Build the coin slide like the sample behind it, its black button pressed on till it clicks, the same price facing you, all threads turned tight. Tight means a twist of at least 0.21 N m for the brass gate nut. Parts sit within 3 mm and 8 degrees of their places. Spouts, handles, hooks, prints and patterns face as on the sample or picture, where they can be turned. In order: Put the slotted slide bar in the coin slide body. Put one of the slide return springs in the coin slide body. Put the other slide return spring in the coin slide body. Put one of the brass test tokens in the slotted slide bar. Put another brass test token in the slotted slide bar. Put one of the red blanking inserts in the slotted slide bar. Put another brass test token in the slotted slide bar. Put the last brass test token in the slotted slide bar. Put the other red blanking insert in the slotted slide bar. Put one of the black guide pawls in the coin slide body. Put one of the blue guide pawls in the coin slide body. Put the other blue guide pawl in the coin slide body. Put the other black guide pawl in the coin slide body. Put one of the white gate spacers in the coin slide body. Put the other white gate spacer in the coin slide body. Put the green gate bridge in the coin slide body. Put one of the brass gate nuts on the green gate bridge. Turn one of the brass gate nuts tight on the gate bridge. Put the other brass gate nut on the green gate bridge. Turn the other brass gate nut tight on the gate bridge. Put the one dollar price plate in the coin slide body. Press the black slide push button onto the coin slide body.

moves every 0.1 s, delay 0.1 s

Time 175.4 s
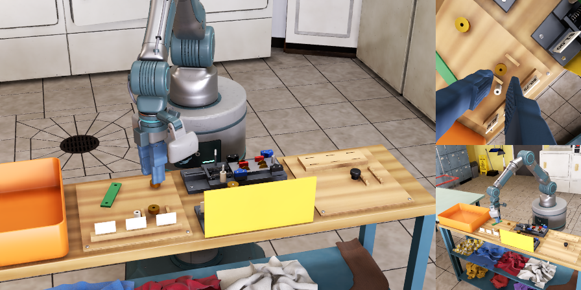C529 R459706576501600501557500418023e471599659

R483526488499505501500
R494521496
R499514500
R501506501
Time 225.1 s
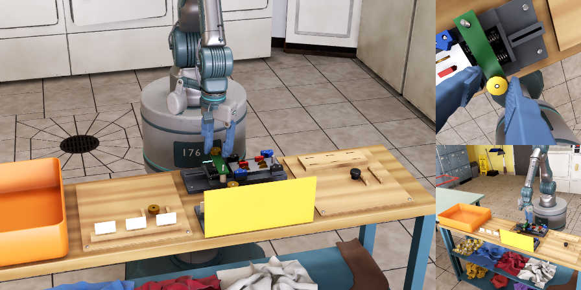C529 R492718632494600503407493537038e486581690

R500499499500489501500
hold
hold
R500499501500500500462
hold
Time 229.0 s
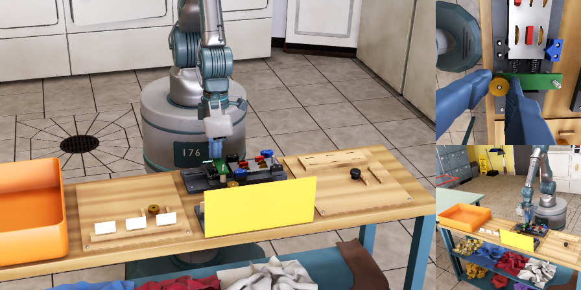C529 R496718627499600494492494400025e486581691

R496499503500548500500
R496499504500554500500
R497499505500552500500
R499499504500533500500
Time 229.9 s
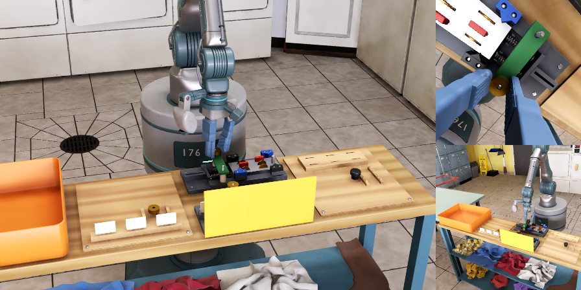C529 R493718629494600497417494444025e486581690

R500499496500475500500
R503499495499453500500
R506498496499444500500
R508499497500443500500
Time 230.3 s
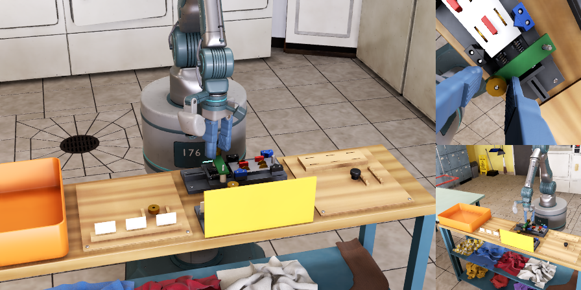C529 R494718627496600495442494419038e486581690

R508499499500442500500
R509499501500442500500
R508499503500442500500
R508499505500442499500
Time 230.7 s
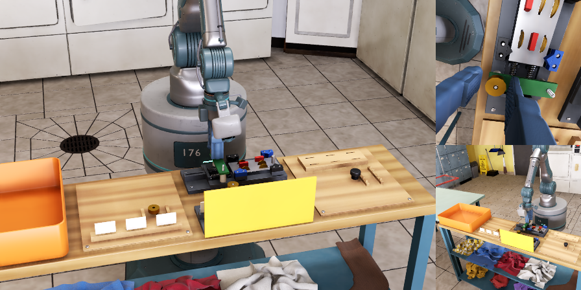C529 R498718626502600494535494407038e487581690

R507499507500442499500
R505499508500442500500
R503499509500442500500
R502499509500442500500
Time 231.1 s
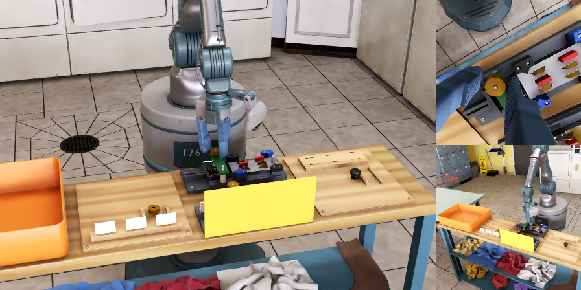C529 R500718629506600497590494457038e486581690

R500499510500442500500
R498499510500442500500
R496499509501443500500
R494499508501443500500
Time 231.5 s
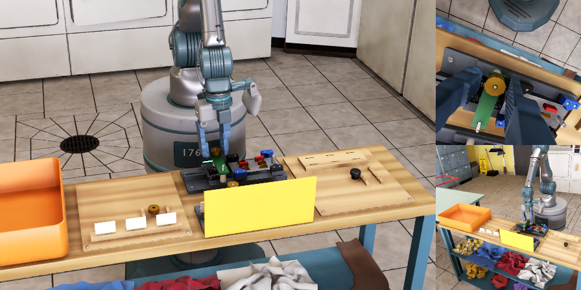C529 R500718632506600503591493542038e486581691

R492499505500442500500
R492499502500446500500
R495498501500466500500
R498499501
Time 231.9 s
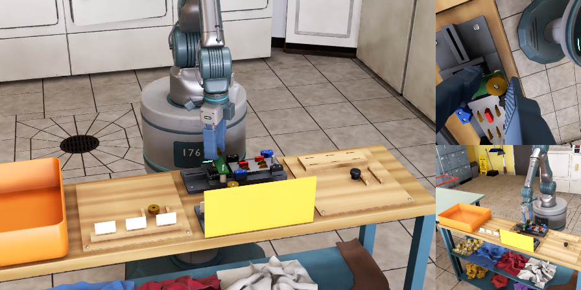C529 R497718634503600507529493595038e486581690

hold
hold
R500499500500500501462
hold
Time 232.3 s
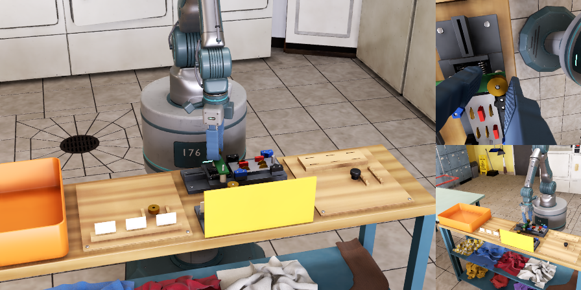C529 R497718634502600507519492598038e486581690

R500499501500500500500
hold
hold
hold
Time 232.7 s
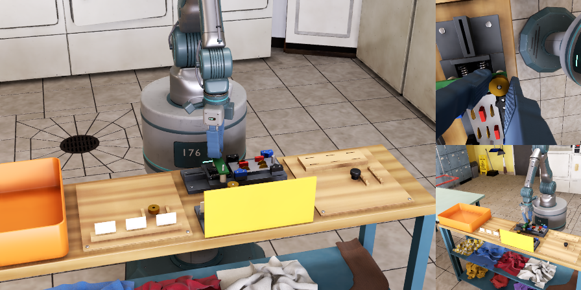C529 R497718634501600507519493598025e486581690

hold
R500498502
R500498501500504500500
R502498500500524500500
R504498499500546500500
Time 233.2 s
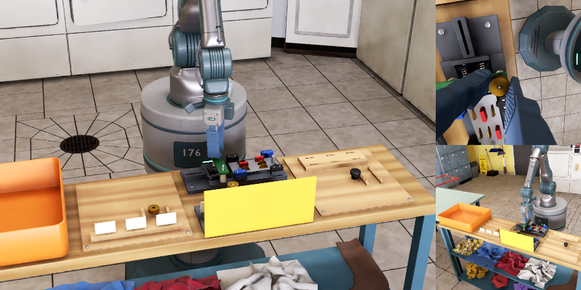C529 R497718634502600507525493596025e486582689

R505499498500555500500
R504499497500557500500
R503499496500557500500
R502499496499557500500
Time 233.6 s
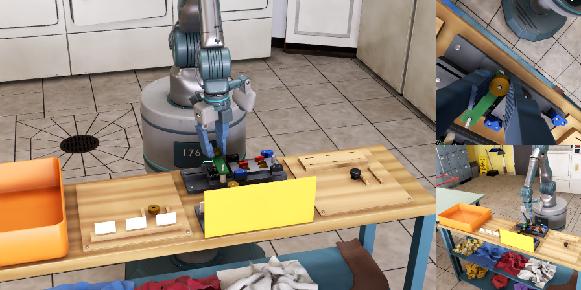C529 R499718632506600504588493548025e486581690

R501499495499557500500
R499498495500557499500
R498498496500557499500
R497498496500556500500
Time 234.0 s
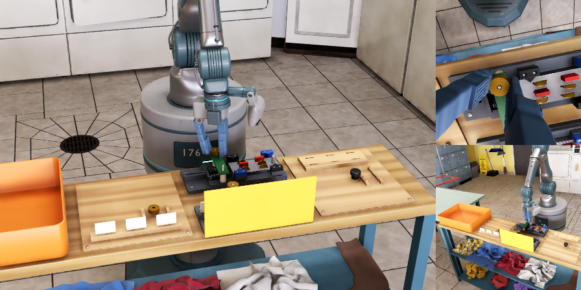C529 R499718629506600498589494455025e486581690

R497498498499549500500
R497498499499541500500
R498498500500534500500
R498498500500529500500
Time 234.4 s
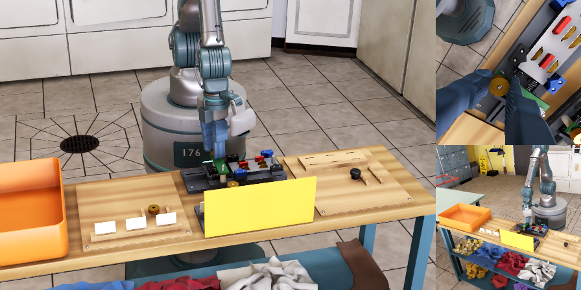C529 R498718627503600495550494413025e486581691

R499498501500520500500
R500498501500512500500
R500498501500509500500
R500498501499508500500
